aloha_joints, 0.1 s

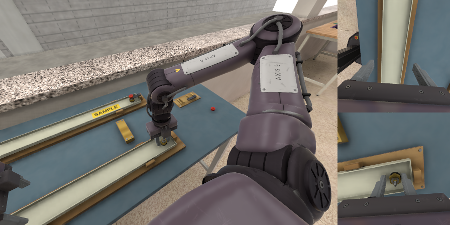R joints -49 124 43 128 -68 10 168, 380 -250 31, -1 0 -100, -23 -97 0, 36. L joints 129 41 -120 116 -75 24 64, 432 175 113, 0 0 -100, 99 -12 0, 92. Torso joints 768. Base. Camera 119 -54 523, 53 -47 -70, -66 -75 0
[2.252, 0.718, -2.097, 2.031, -1.305, 0.422, 1.110, 0.84, -0.853, 2.167, 0.749, 2.230, -1.187, 0.182, 2.931, 0.33, 0.768, 0.000, 0.000, 0.000]

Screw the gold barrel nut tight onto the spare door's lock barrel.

[2.250, 0.720, -2.097, 2.035, -1.303, 0.417, 1.113, 0.84, -0.862, 2.162, 0.754, 2.230, -1.187, 0.176, 2.633, 0.33, 0.770, 0.000, 0.000, 0.000]
